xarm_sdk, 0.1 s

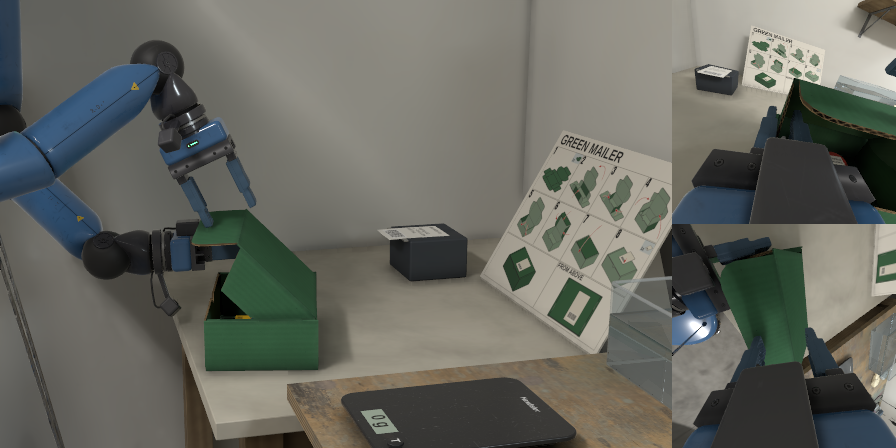R 433 -50 1054, 42 -3 -91, 90 -7 42, 59. L 469 50 971, 100 0 4, -1 -100 7, 22. Base. Camera 418 -1517 1379, 11 97 -23, 99 -12 0
right.set_servo_cartesian([432.8, -50.3, 1054.3, 154.9, -0.1, 85.3])
right.set_gripper_position(532)
left.set_servo_cartesian([469.0, 49.8, 970.6, 60.4, -85.2, 119.4])
left.set_gripper_position(198)
base.move(0.0, 0.0, 0.0)

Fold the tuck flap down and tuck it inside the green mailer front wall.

right.set_servo_cartesian([431.5, -50.1, 1051.0, 154.9, -0.1, 85.3])
right.set_gripper_position(533)
left.set_servo_cartesian([458.8, 50.9, 970.6, 62.7, -85.2, 117.0])
left.set_gripper_position(196)
base.move(0.1, 0.0, 0.0)
